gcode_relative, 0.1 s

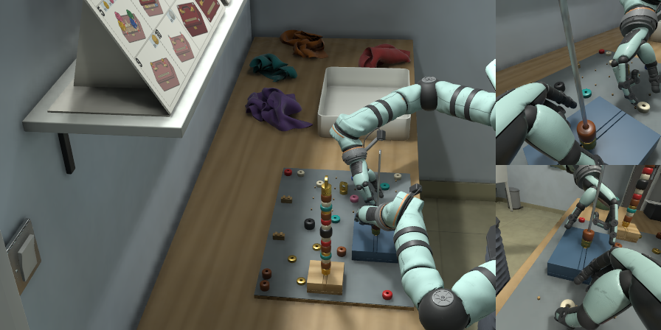R 498 -124 52, -56 11 -82, 20 98 0, 23, tips 13 14 104, 13 64 105, 5 36 63. L 504 5 73, -17 -55 -82, -96 28 0, 57, tips 12 8 104, 13 -87 104, 5 -36 61. Base. Camera 516 1463 1176, 17 -83 -54, -98 -16 -5

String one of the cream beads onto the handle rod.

T2 G91 G1 X0.0 Y0.0 Z0.0 A0.0 B0.0 C0.0 S60.3
